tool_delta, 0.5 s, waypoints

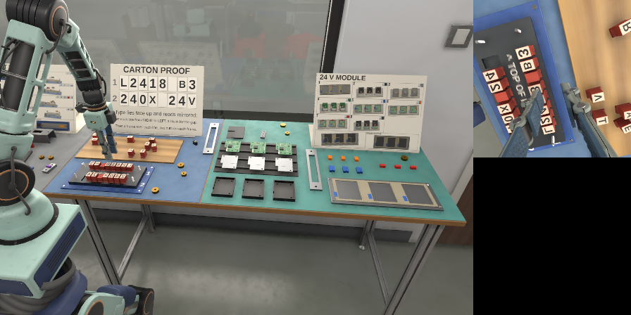R -480 676 975, 0 100 0, 11 0 99, 31. Base. Camera 746, -1 59 81, 100 2 0

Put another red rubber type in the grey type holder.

R458573504499500500500 B500499500
